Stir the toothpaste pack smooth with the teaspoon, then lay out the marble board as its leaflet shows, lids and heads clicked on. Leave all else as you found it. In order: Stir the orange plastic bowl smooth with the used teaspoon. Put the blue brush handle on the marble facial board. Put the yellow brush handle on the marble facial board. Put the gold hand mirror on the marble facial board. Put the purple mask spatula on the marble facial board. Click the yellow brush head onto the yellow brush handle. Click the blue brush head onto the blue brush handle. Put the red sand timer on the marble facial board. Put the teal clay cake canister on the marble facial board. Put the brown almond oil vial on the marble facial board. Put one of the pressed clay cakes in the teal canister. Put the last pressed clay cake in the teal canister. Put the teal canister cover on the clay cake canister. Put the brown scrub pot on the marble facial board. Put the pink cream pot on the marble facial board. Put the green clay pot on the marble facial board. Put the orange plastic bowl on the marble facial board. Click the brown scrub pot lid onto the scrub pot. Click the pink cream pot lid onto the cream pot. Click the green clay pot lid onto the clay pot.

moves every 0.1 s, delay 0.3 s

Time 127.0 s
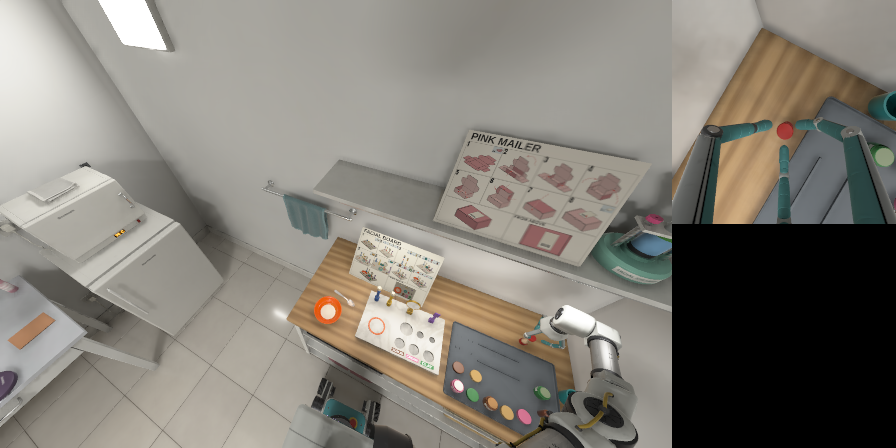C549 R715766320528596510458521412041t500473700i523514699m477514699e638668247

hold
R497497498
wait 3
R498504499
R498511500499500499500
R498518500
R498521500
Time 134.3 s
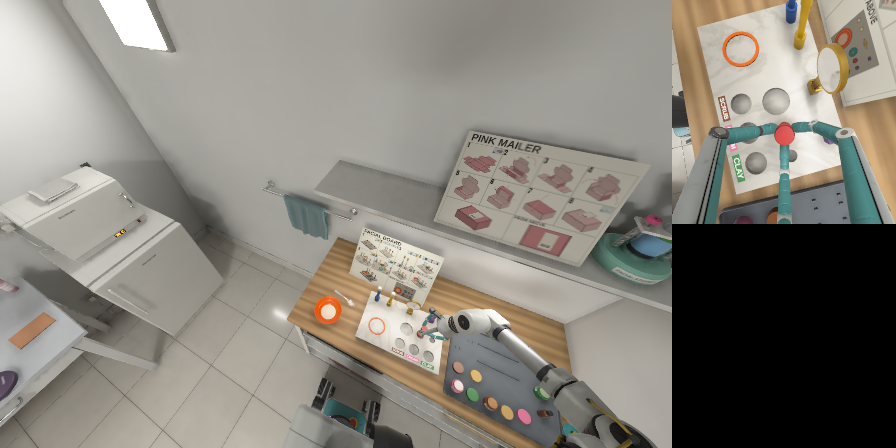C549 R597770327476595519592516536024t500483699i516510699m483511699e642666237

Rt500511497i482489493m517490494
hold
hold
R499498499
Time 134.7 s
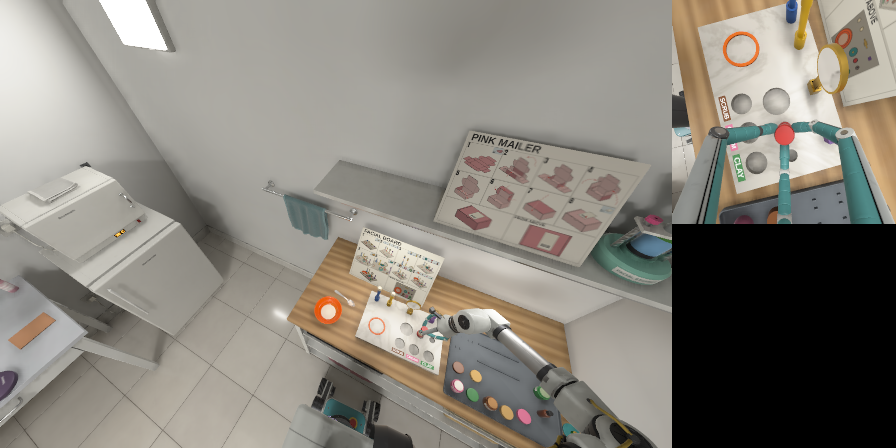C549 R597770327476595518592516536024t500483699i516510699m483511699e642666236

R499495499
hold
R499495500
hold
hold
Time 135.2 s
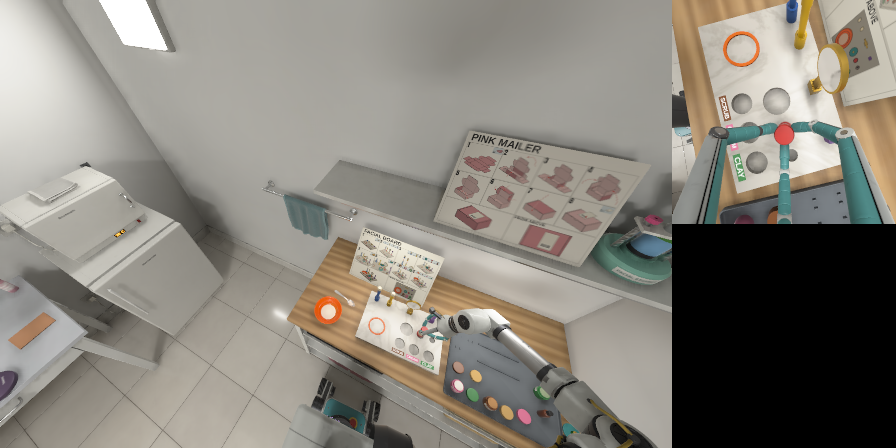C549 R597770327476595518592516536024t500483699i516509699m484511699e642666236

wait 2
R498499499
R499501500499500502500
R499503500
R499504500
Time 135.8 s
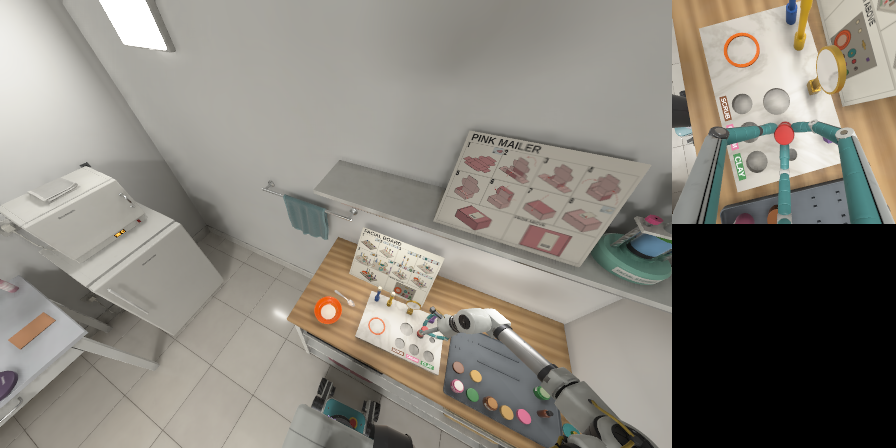C549 R597769327476595518592516536024t500483699i516509699m484511699e642666236

R498505499
R498505499
R498506498
R499498499
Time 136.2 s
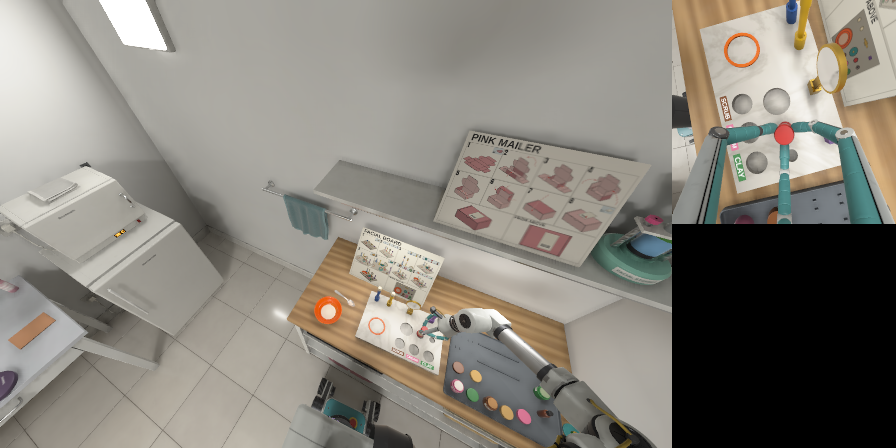C549 R597770327475595517592518536024t500483699i516509699m484511699e642666236

hold
hold
hold
hold
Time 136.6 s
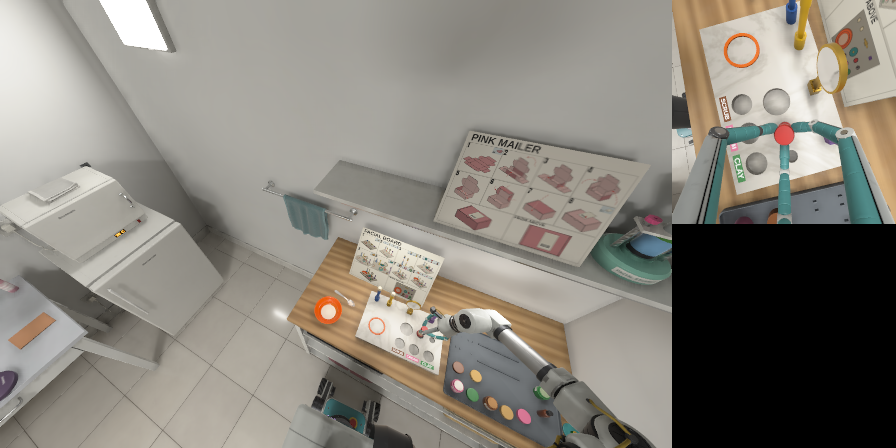C549 R597770327475595518592518536024t500482699i516509699m484511699e642667237

R498499499
R498498499
R498495499
R498493499
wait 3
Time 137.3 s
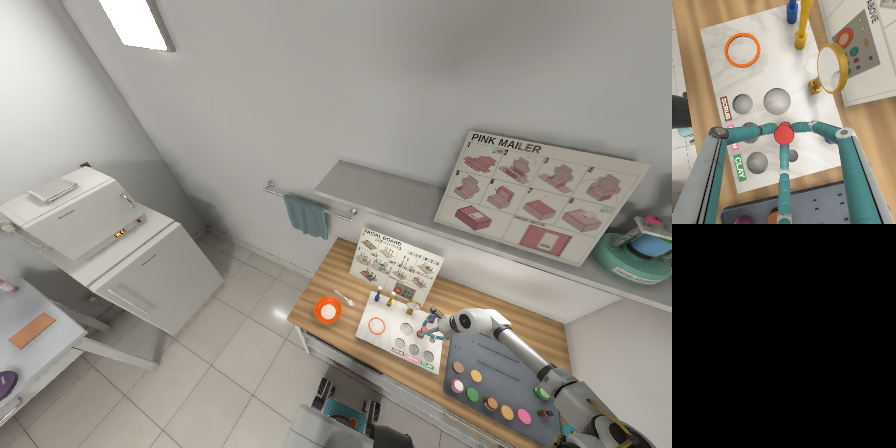C549 R597770327475595517592518536024t500482699i516509699m483511699e642666236

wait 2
R499501499
R499503499500500501500
R499505499
R499505500
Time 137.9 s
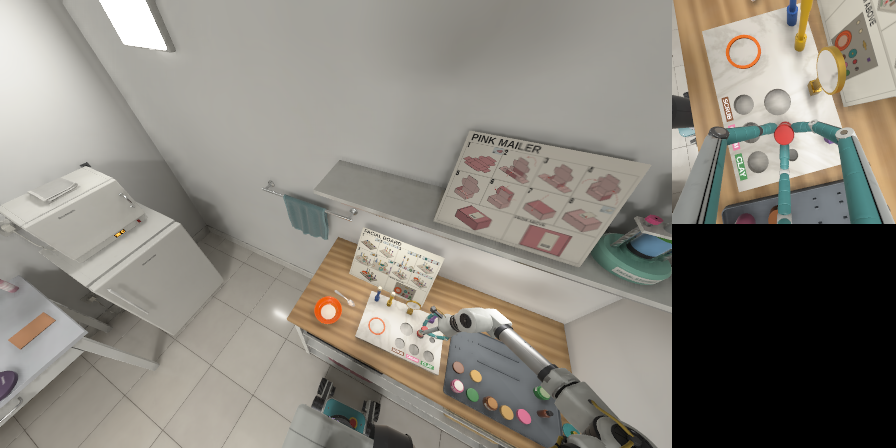C549 R597769327475595517592518536024t500482699i516509699m484511699e642666236

R499505500
R499504500
R499499499
hold
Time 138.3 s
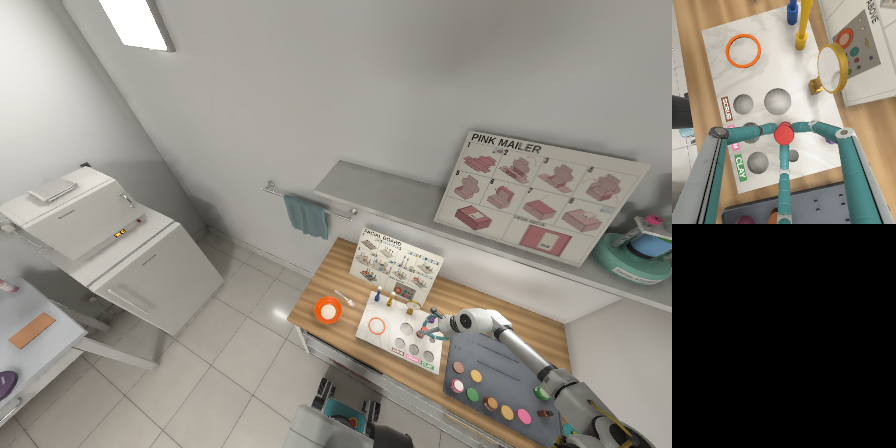C549 R597770327474595517591519536024t500482699i516509699m484511699e642667236

hold
hold
hold
hold
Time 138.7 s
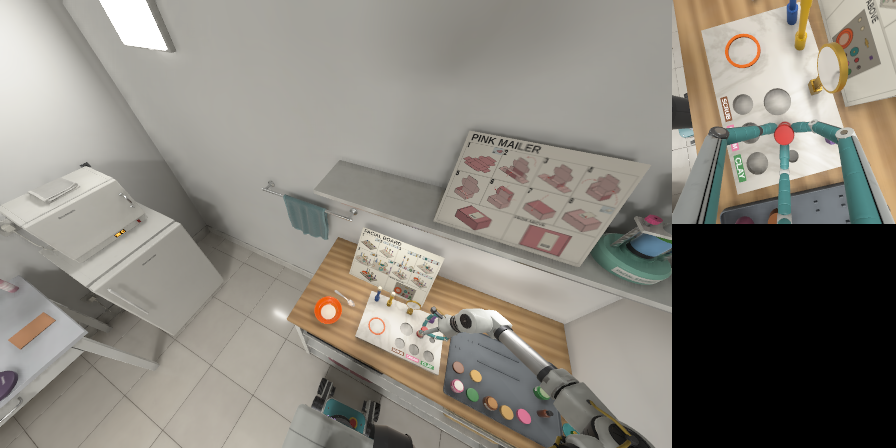C549 R597770327473595517591519536024t500482699i516509699m484511699e642667236

R498495500
R498493499
R498492500
hold
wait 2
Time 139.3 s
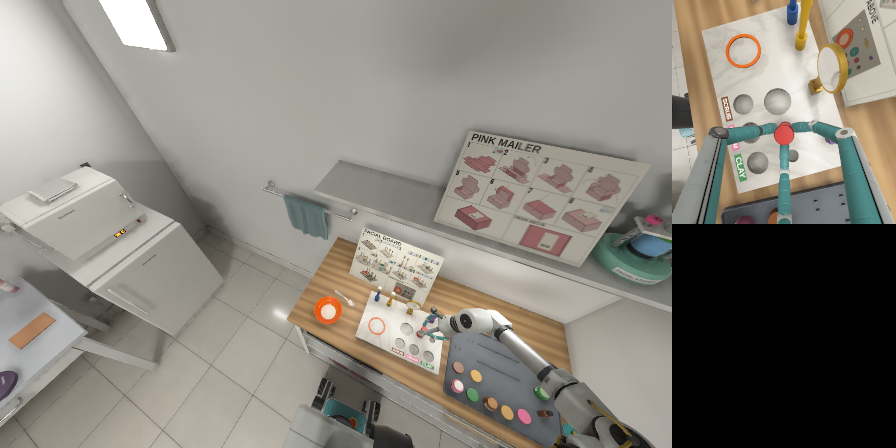C549 R597769327474595517591519536024t500482699i516509699m484511699e642667236

Ri482490493m516489494
hold
hold
R499500499501500500500
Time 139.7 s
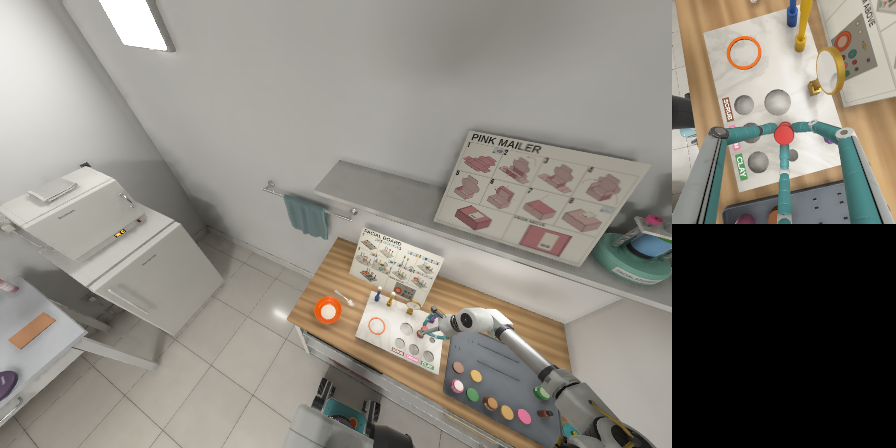C549 R597768327474595517591519536024t500482699i516509699m484511699e642666236

R499501499
R499503498
R499504499501500500500
R499504499
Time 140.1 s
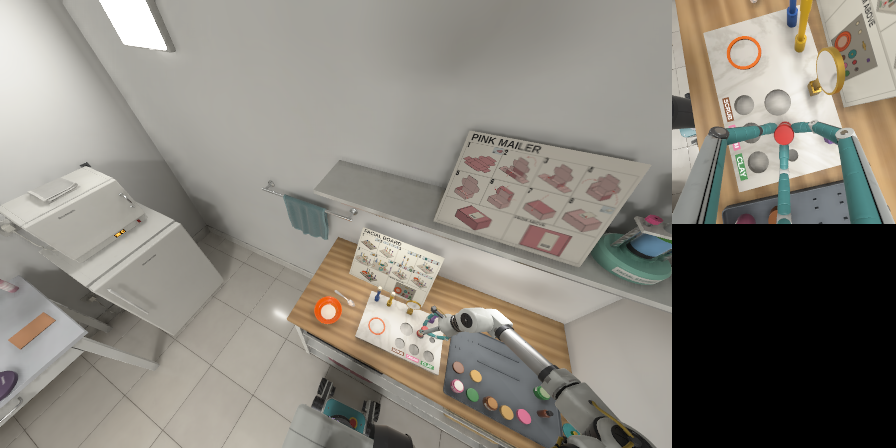C549 R597768327474595517591519536024t500482699i516510699m483510699e642666236

R499504500
R499504499
R498505499
R499499500
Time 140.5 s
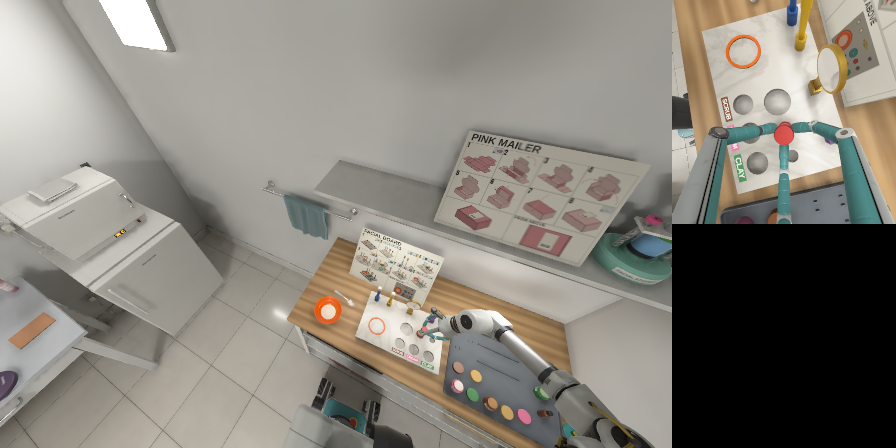C549 R597770327473595518591519536024t500482699i516510699m483510699e642667235

R499498499
Ri483489493m518490494
R498499499
hold
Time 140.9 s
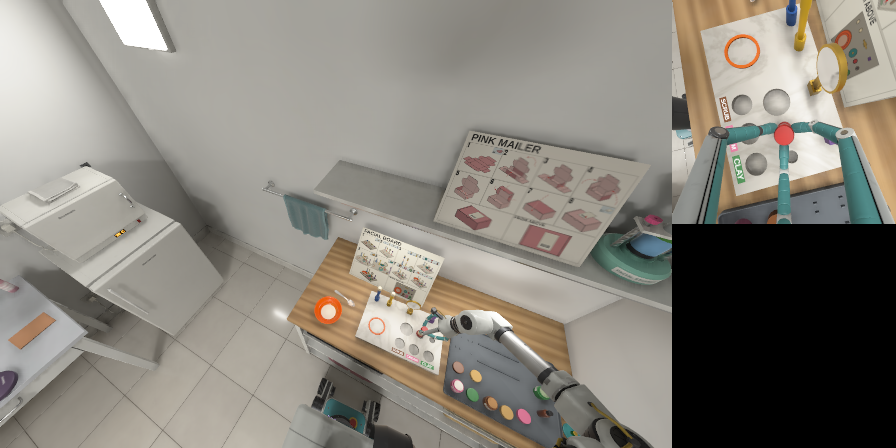C549 R597770327473594519591518536024t500482699i516510699m483510699e642667235

hold
R498496499
R498493499
hold
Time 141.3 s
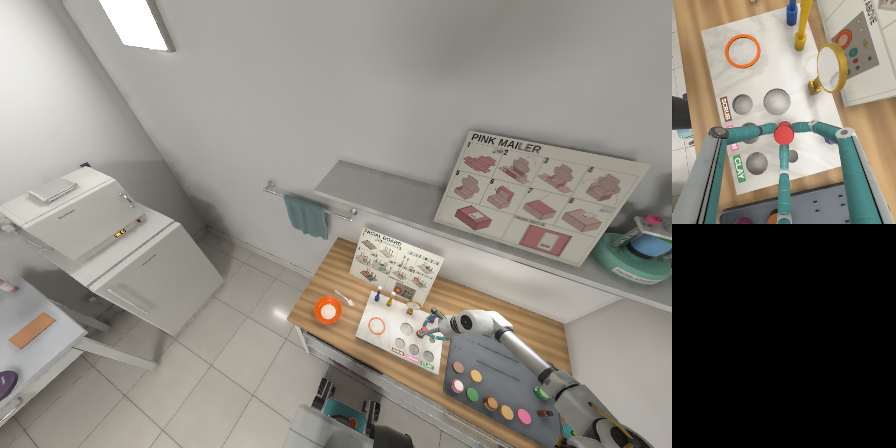C549 R597770327473595519591519536024t500482699i516509699m483510699e642667235

hold
hold
R499497500
hold
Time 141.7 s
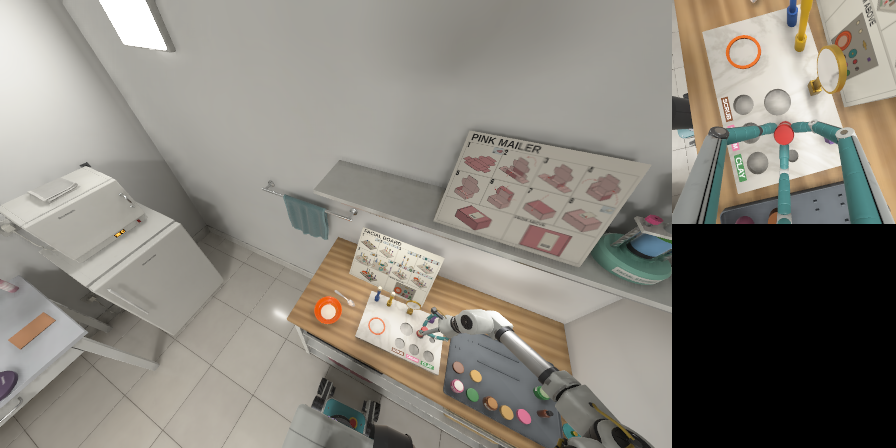C549 R597769327473595519591519536024t500482699i516509699m483510699e642667235

hold
R499499499499500499500
R498500500496500497500
R497500502493500494500
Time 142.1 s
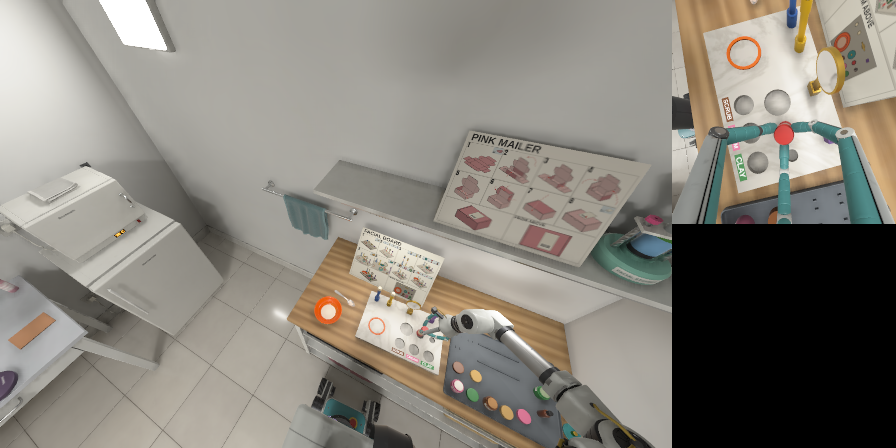C549 R597768327473595519591519536024t500482699i516509699m483510699e642667235

R497501502493500494500
R497502502
R499504500
R499504499
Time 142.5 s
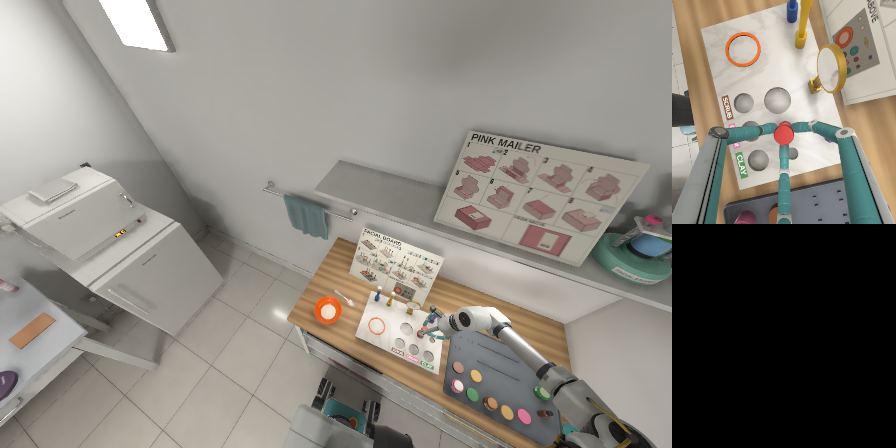C549 R597769327477596515592517535024t500482699i516509699m483510699e641666237

R499505499
R499505499
R499505499
R499504499
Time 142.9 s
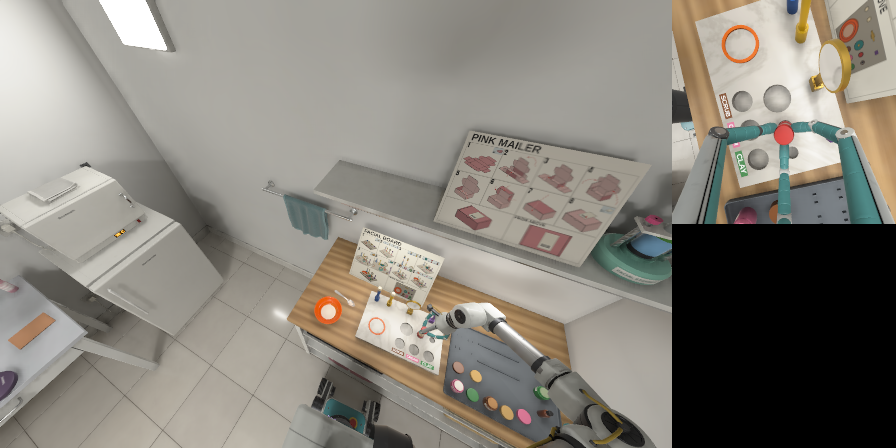C549 R597770327479597512592516535024t500482699i516509699m483510699e641666241

hold
R498501500
hold
hold
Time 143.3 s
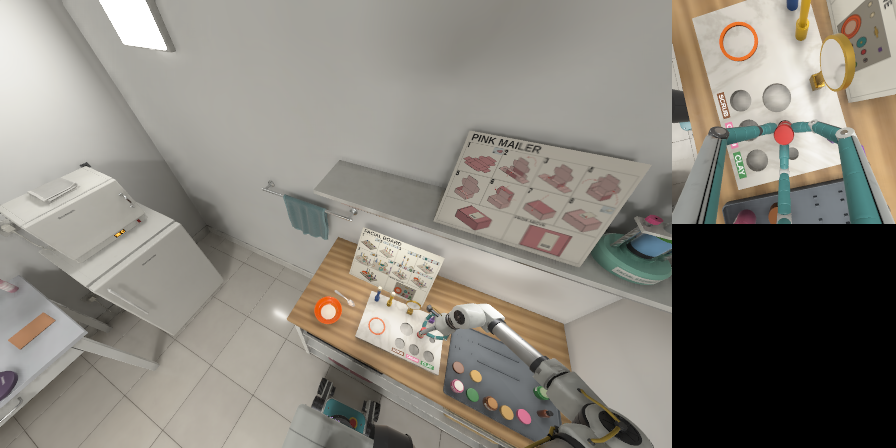C549 R597772327479597512592516535024t500482699i516509699m483510699e641667241

hold
R499498499t499509497i487492495m513492495
R499497499t500503500i496497499m504497499
Rt500499500i501500500m499500500
Rt500499500i501501500m499501500
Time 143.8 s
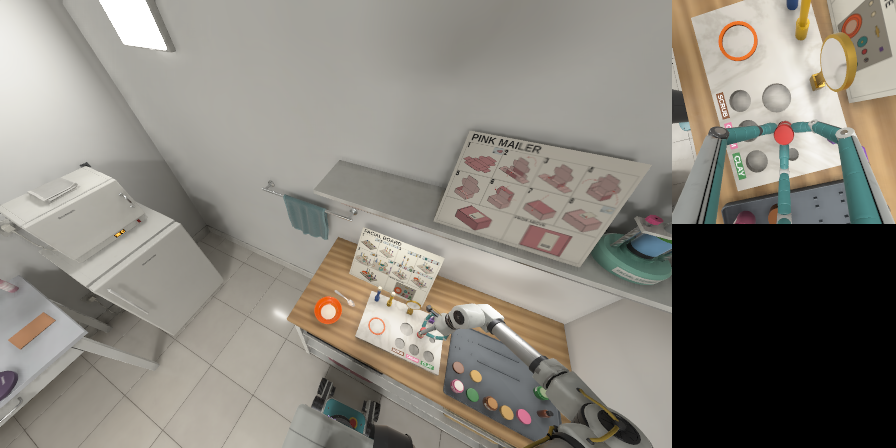C549 R597773327479597512592516535024t500482699i516509699m483510699e641667241

Rt500499500i501501500m499501500
R498497500t500498500i502501500m498501500
R499492500t500495500i503502500m497502500
R501485498500501500500t500497500i502501500m498501500
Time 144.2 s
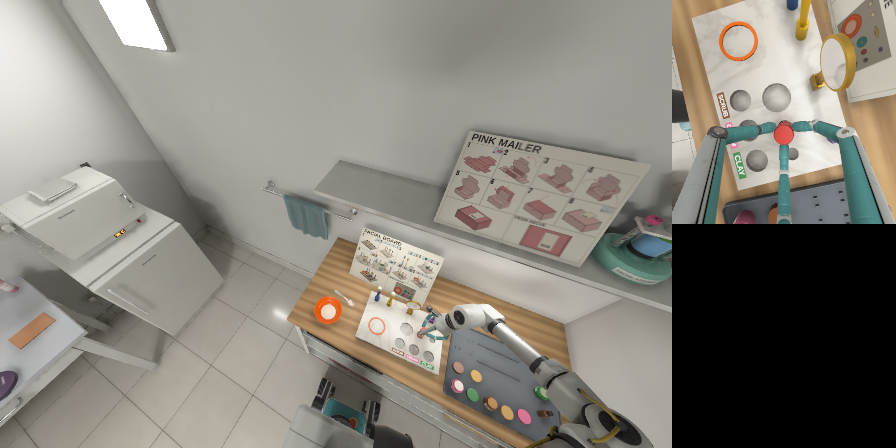C549 R597772327479597512592516535028t500480699i518510699m482511699e641667241

R513479492500509500500t500493500i506504500m494503500
R527477485500518499500t500489500i510506500m490505500
R543482478500527498500t500485500i514508500m486508500
R554490473500533497500m491505500e506492451
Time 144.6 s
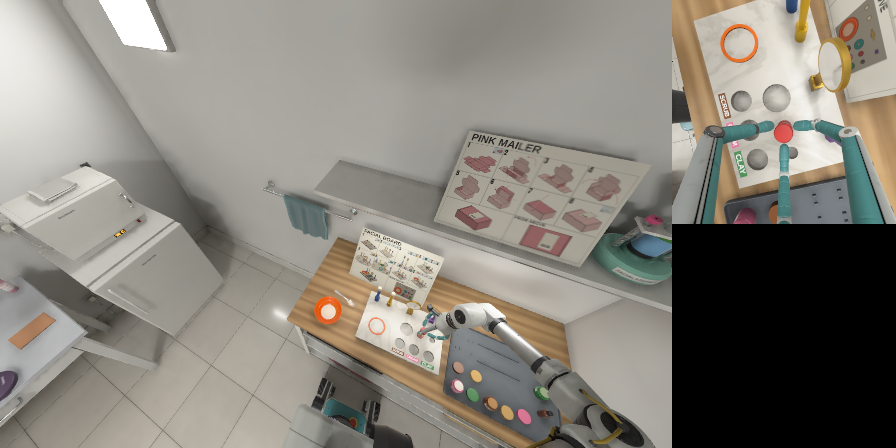C549 R597770326479597512593516534035t500476700i520512699m479513699e641666241

R560497470500536497500e504494450
R563500469500537497500e502495451
R563500469500537498500
R563501469499538497500
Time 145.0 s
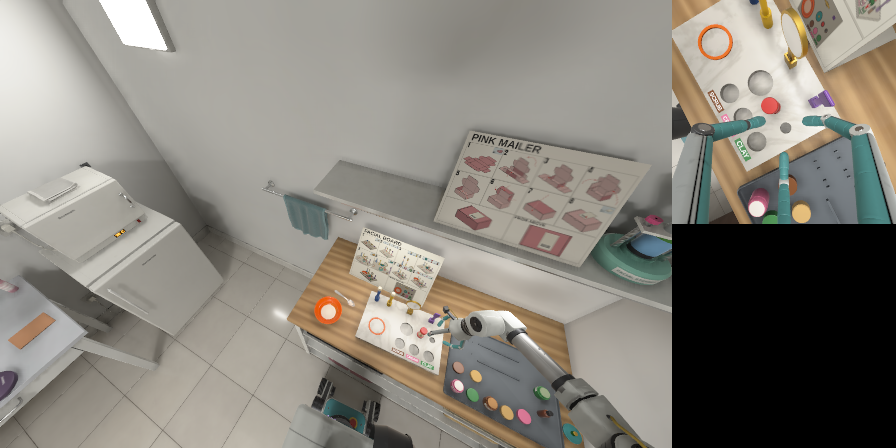C549 R611765321485597517599514507066t500461700i534520699m466520699e643664229

R563501469499538497500
R563501470500538497500
R563501469500537497500
R563501469500537497500
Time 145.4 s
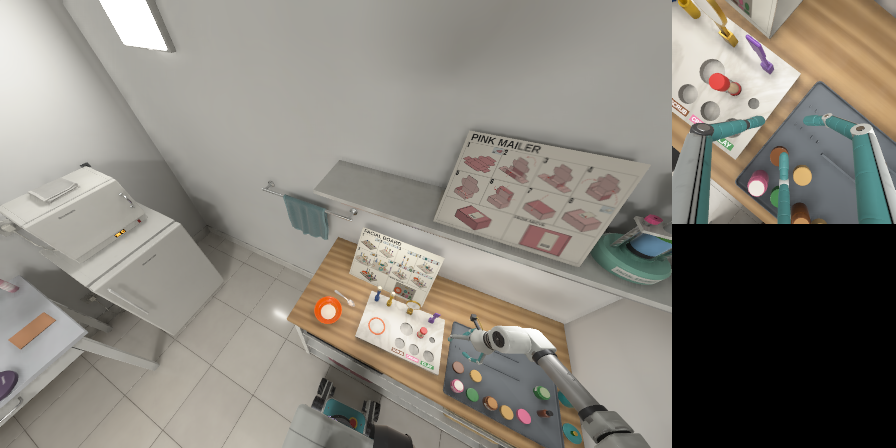C549 R632766312495598521594512467067t500460700i535520699m466520699e643663215

R563501470500537497500
R563501471500538497500
R563501471499538497500
R563501471499538497500
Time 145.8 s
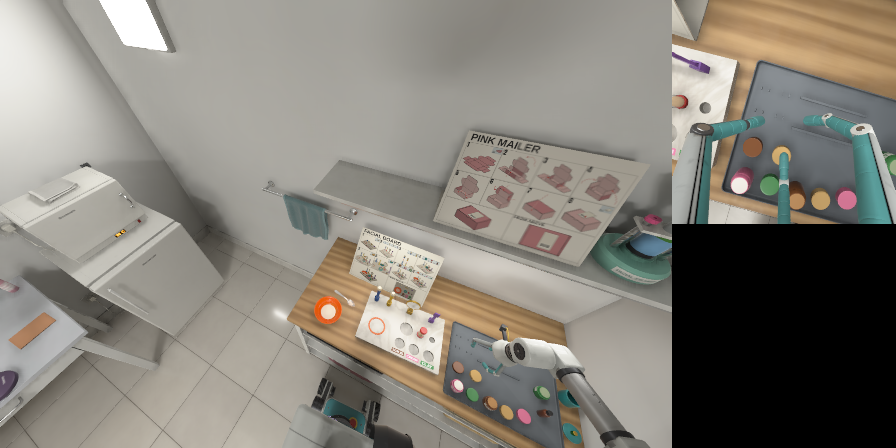C549 R653767303506598520573509433067t500460700i535520699m466520699e642663206

R563500471500538496500
R564500471500537496500
R564500471500537496500e503500510
R564501471499537497500e503499517
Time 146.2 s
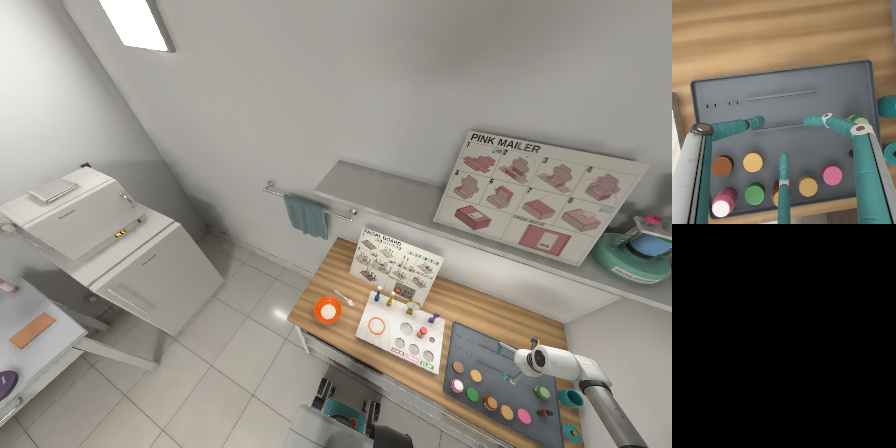C549 R674767293516598515540507409067t500460700i535520699m466520699e641663202

R564500472500538497500e504500523
R564500472500538497500
R564500472500538496500
R564500472499537496500
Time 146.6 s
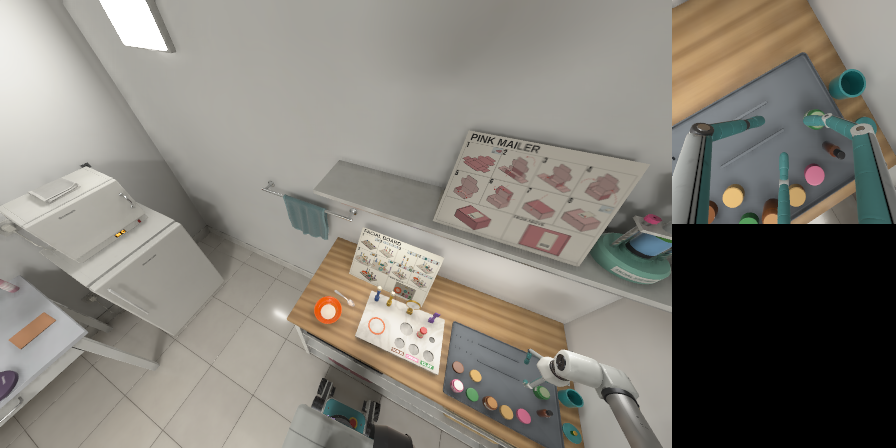C549 R695768284523597506501506400067t500460700i535520699m466520699e641663204

R562501473499536496500
R557502476500534497500
R543506481500527497500
R528508487500519497500
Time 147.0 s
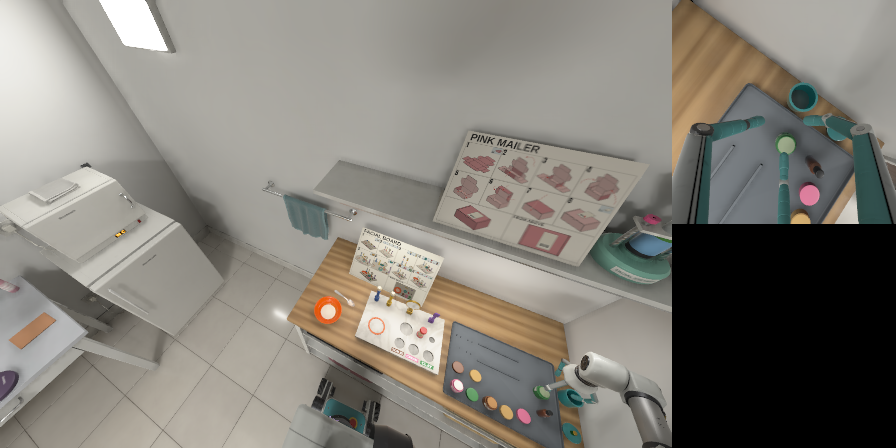C549 R716769275527596496461506408067t500460700i535520699m466520699e642664212

R513507493
hold
hold
hold
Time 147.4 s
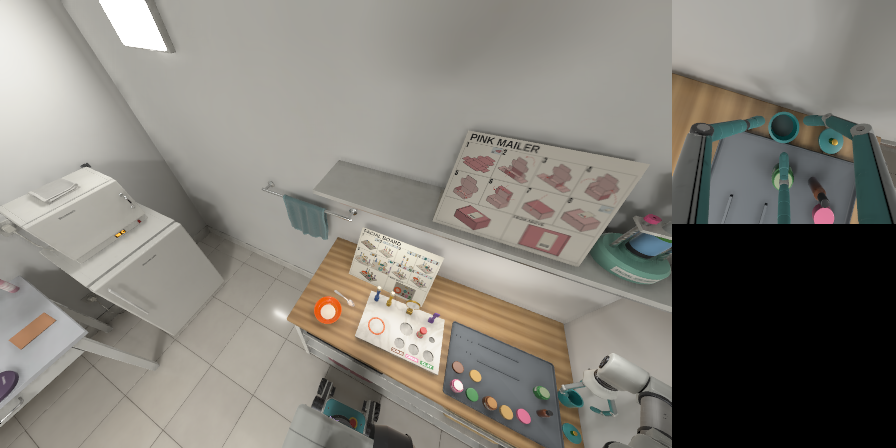C549 R730772268526596488437507423067t500460700i535520699m466520699e642669226

hold
R496506498500501500500
R496514497
R496523497
R496527498
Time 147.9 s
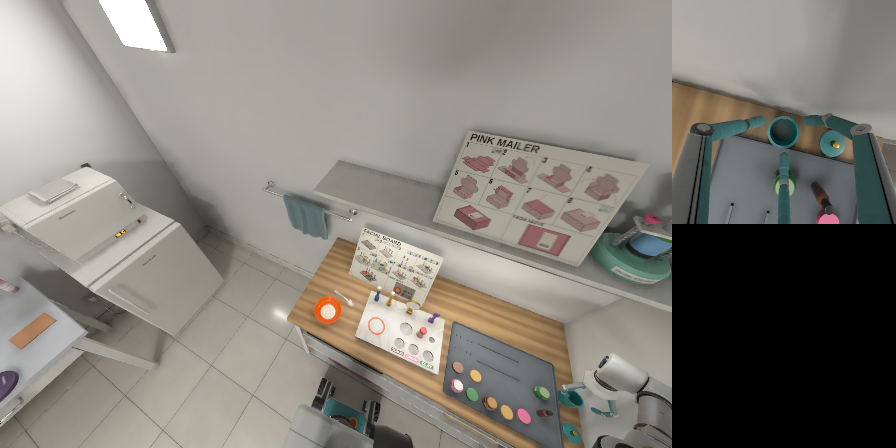C549 R731773268527595487435508424067t500460700i535520699m466520699e642671228

R496523499
R496516499
hold
hold
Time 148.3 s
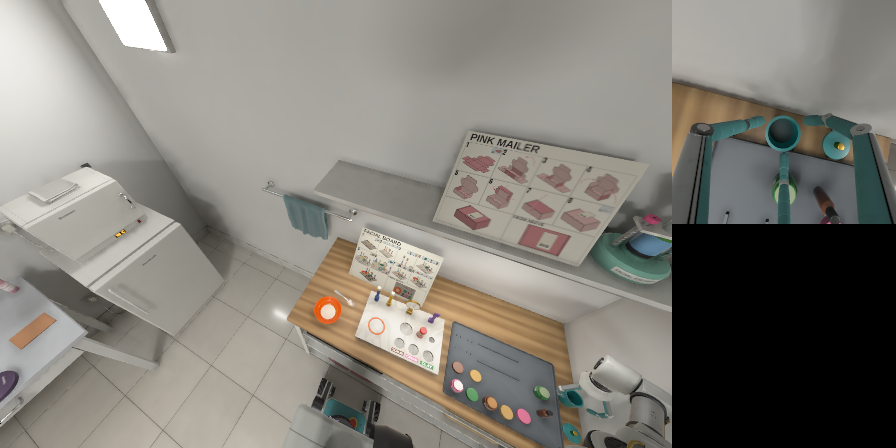C549 R731779268526596487435508425067t500460700i535520699m466520699e641675231

hold
Rt500503500i498499500m502499500
Rt500505500i496498500m504498500
Rt500505500
